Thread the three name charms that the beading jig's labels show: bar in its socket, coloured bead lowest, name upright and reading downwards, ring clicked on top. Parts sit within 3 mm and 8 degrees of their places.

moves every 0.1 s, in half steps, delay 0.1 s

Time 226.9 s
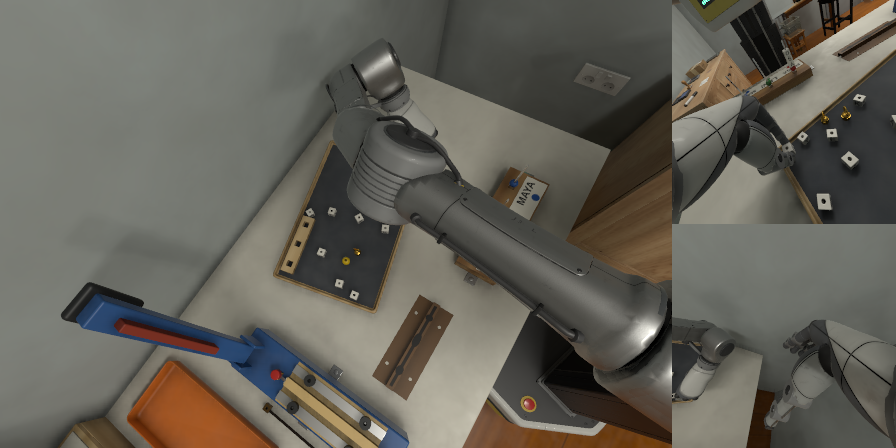C568 R541579381500600500437500577104t509490633i525612635m507613635r489613631e637547391 L514678349491599489417499556003t516463634i517435636m507453573r489456564e499593296

L538446438e467440458
L541452430t501493498i501507498m500499498r500499498
L544458427
L545460429498498499500
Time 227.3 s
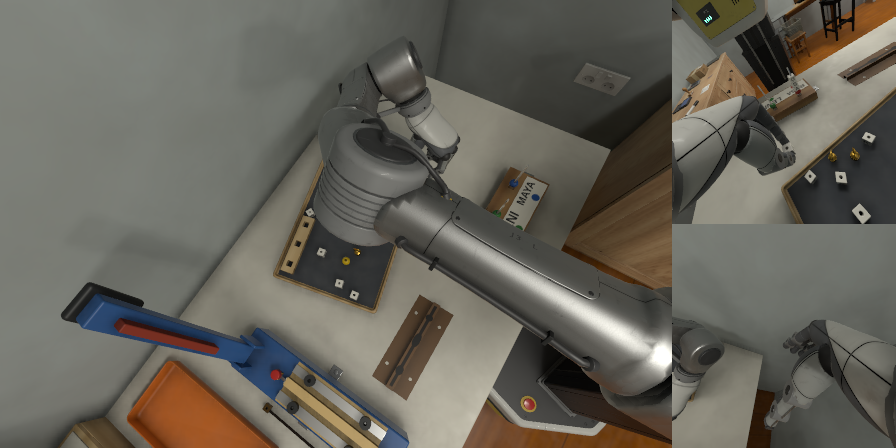C568 R541578381500600500437500577104t509490633i525612635m507613635r489613631e637547391 L523668335491599489417498556003t516463634i517435636m507452570r489455562e491580285

L545460429
L545460429497498497500
L545462429
L545464429498498499500
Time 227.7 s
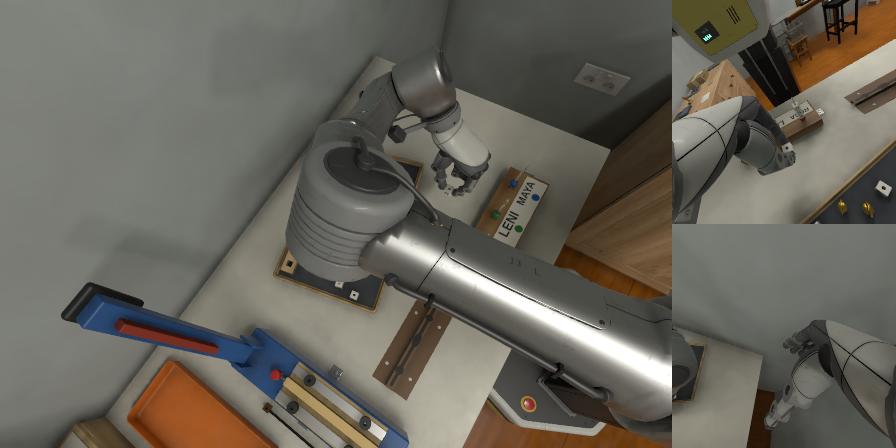C568 R541579381500600500437500577104t509490633i525612635m507613635r489613631e637547392 L532660320491599489416499555003t516463634i517435636m507452570r489455562e487572274

L546466427e489470460
L546470427498498499500e491476464
L543482432e491486470
L538498438e492494475
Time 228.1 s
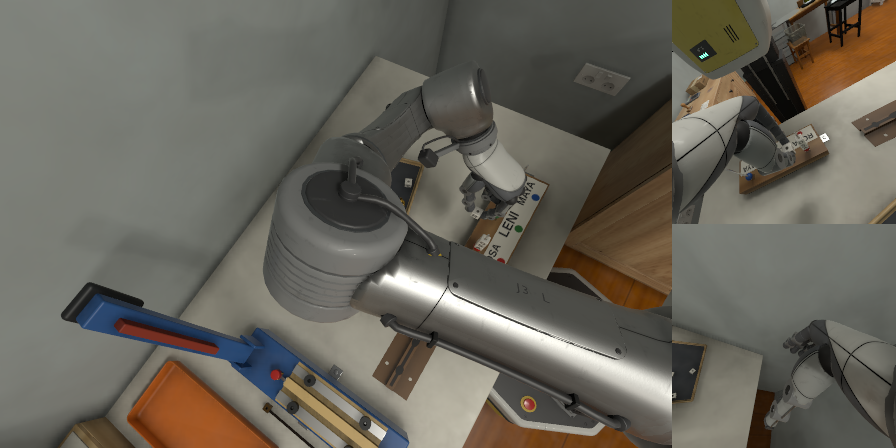C568 R541578381500600500436500577104t509490633i525612635m507613635r489613631e636547392 L542654305491599489416498554003t516463634i517435636m507452570r489455562e485565266

L526510459498498499500
L514516480
L506512492
L504504495498500499500
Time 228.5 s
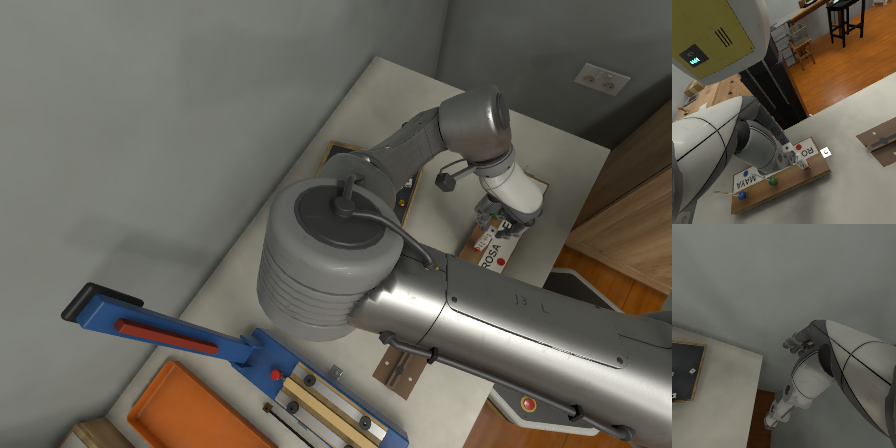C568 R540579381500600500437500577104t509490633i525612635m507613635r489613631e636547392 L545656299492599488415499553003t516463634i517435636m507452570r489455562e484566264

hold
hold
hold
hold
hold
